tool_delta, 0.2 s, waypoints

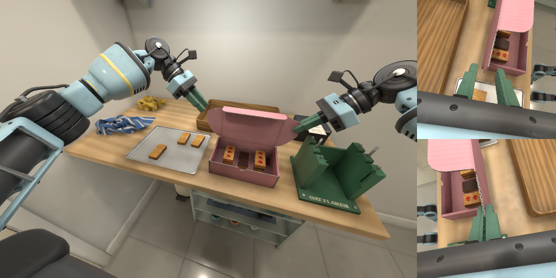R 279 250 358, -67 72 19, 28 1 96, 1. L -20 219 451, 67 71 -21, -28 -2 -96, 30. Base. Head 17 39. Camera 402, 0 63 77, 100 0 0

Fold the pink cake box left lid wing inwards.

R501500500500500500499 L500500500500500500500 B500500500
